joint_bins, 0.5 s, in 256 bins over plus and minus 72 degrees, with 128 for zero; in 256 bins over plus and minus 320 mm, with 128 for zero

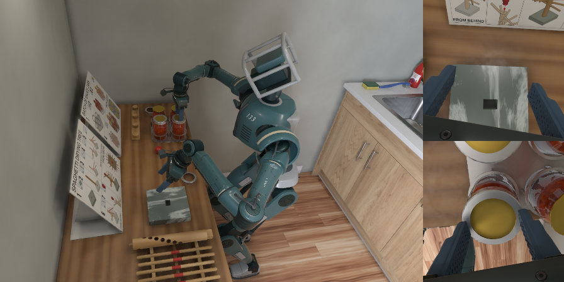R joints 81 66 -72 120 -88 100 42, 384 -282 148, 0 0 -100, 20 -98 0, 57. L joints 74 57 -63 121 -117 85 52, 499 223 186, 55 -7 -83, -11 -99 1, 85. Torso joints 324. Base. Camera 535 1086 1082, -19 -76 -62, -98 16 10

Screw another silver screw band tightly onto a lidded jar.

123 128 129 128 125 126 66 131 128 128 128 128 128 128 128 196 128 128 128 128
